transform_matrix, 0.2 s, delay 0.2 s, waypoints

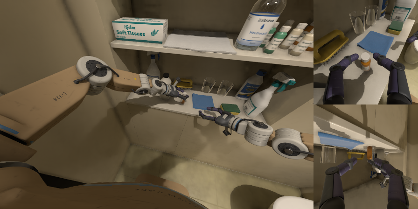R 519 -150 72, 67 60 -44, -66 75 1, 42, tips 0 -30 146, 0 29 147. L 619 -27 81, 53 -68 -50, -79 -61 0, 35, tips 0 26 146, 0 -25 146. Camera 98 18 524, 65 17 -74, 25 -97 0
right matrix: -0.331 -0.660 0.675 0.519 -0.283 0.752 0.596 -0.150 -0.900 0.006 -0.435 0.072; gripper: 0.042; thumb: 0.000 -0.030 0.146; index: 0.000 0.029 0.147
left matrix: 0.305 -0.790 0.532 0.619 -0.400 -0.613 -0.682 -0.027 0.865 -0.005 -0.502 0.081; gripper: 0.035; thumb: 0.000 0.026 0.146; index: 0.000 -0.025 0.146

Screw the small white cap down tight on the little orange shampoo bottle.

right matrix: -0.322 -0.653 0.685 0.526 -0.273 0.757 0.593 -0.142 -0.906 0.004 -0.423 0.071; gripper: 0.043; index: 0.000 0.030 0.147
left matrix: 0.324 -0.768 0.552 0.618 -0.392 -0.640 -0.661 -0.027 0.861 -0.002 -0.509 0.086; gripper: 0.036; thumb: 0.000 0.027 0.146; index: 0.000 -0.026 0.146
